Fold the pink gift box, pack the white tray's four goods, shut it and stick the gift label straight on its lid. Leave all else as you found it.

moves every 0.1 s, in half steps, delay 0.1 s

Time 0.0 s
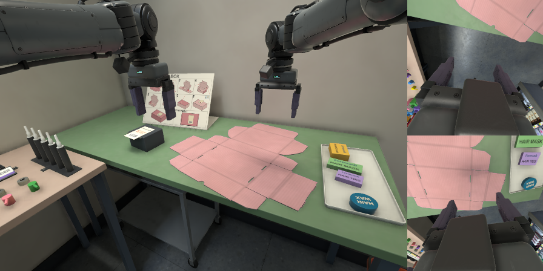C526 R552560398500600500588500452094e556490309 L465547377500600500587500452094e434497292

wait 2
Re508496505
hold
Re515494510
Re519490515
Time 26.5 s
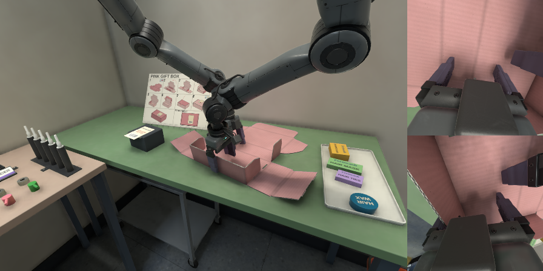C526 R512608408511599512568484571094e566509359 L526611437522595479431500428093e452500438

R507528504484500514500
R501522498494500506500 L489522491
L494502491
L501478498502500501460
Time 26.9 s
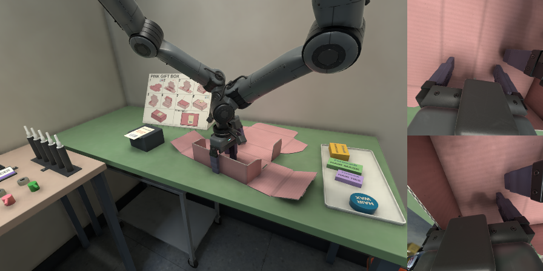C526 R513612409502600502568497573094e564509361 L526611437521596480431500428093e452500438

L517462530513498501460
L528456571529496502460
L530460583534496503500
L528464582533496504500
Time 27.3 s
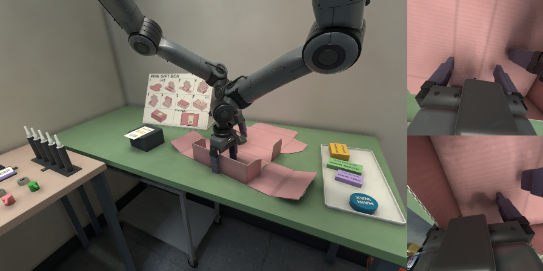C526 R513612409502600502568497573094e564509361 L530604443520597491432507427094e451498441

L523464583533496504460
L510466585531496503471
L477478580519498503500e483478530
L451490569509500501500e463482531
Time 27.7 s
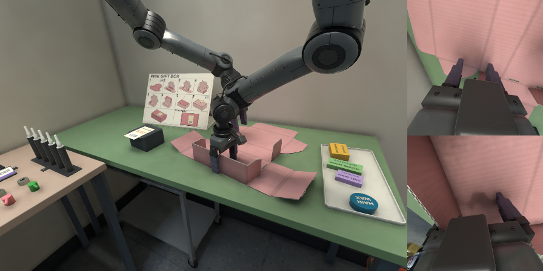C526 R513612409502600502568497573094e564509361 L535596462518597515434523429054e455493445

L456498538
L479500503
L488494485497500501500
L481486481495500504500
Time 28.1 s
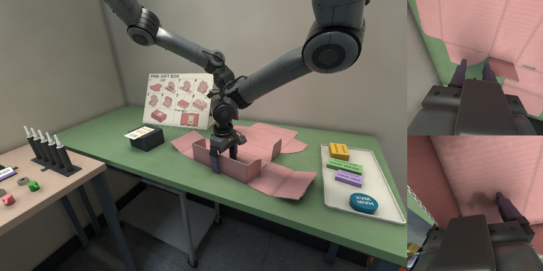C526 R513612409502600502568497573094e564509361 L528595471518597519434526430040e448491450

L471478472493500507500
L462474459489500510500
L455480452488500511500
L451490447488500511500
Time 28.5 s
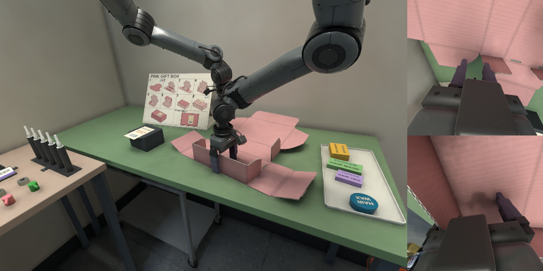C526 R513612409502600502568497573094e564509361 L522590465514598514433520428038e443491451

L449502446489500510500
L450510444492500509500
L449516446493500507500
L451518447494500506500
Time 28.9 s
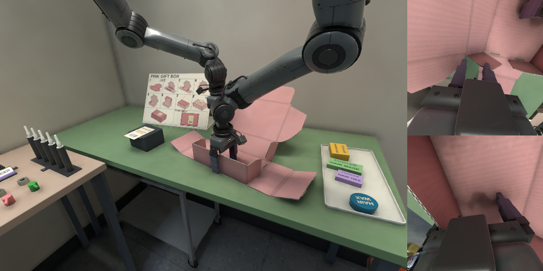C526 R513612409502600502568497573094e564509361 L512589454507599508432510427039e437493451

L451516447494500506500
L453516448495500504500e468508494
L451520450
L453524451
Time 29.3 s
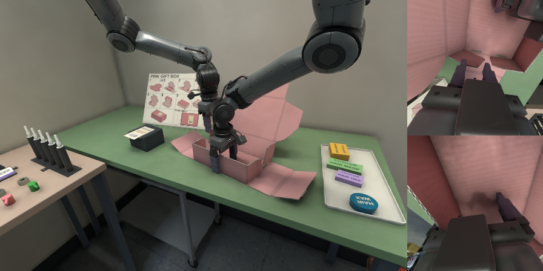C526 R513612409502600502568497573094e564509361 L502591443504600504432506427040e429495449

L469522466
L489518488499500502500
L491522492
L489526491
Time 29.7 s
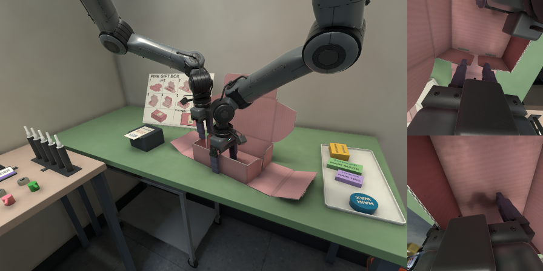C526 R513612409502600502568497573094e564509361 L496594437504600504432506427038e424496448

hold
hold
R503476492
R505434489
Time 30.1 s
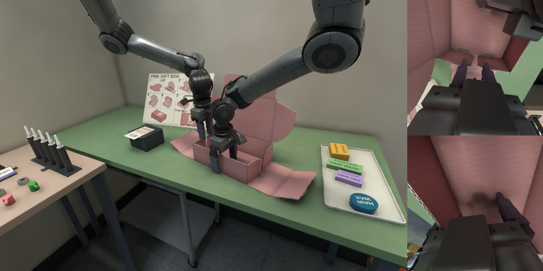C526 R513612409502600502568497573094e564509361 L496594437504600504432506427036e424496448

R504406486499500502500e529494485
R506404483499502502460
R522422476499512502460
R540446464497522501460
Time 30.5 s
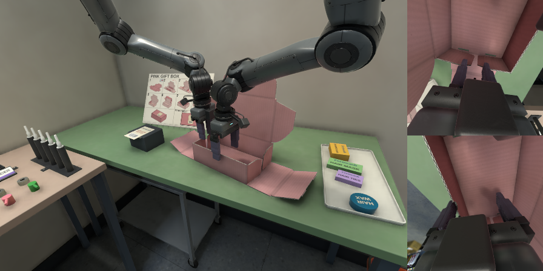C526 R514594407501600502569498572094e570508357 L496594437504600504432506427036e424497448

R552472460497530501500
R555490459497534501500
R555496459498536499460
R552498460500536500460
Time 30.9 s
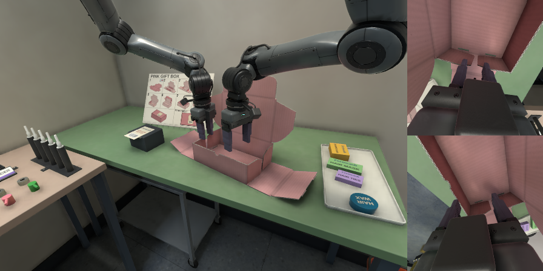C526 R525587399501600501583499556067e577508347 L496594437504600504432506427036e424497448

R552498460499534502460
R555498459499534502460
R555500459499534502460
R554500456499534502460
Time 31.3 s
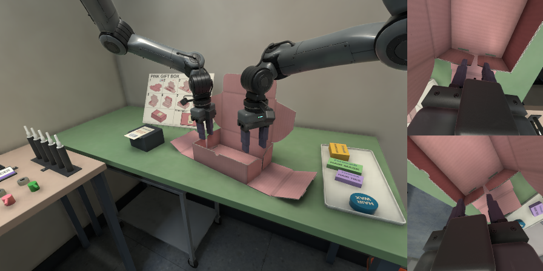C526 R537586391500600500595499532044e584505334 L496594437504600504432506427037e424497448

R553504451501534503470
R555510445501534503500
R556512439501534503500
R556514439502534504500
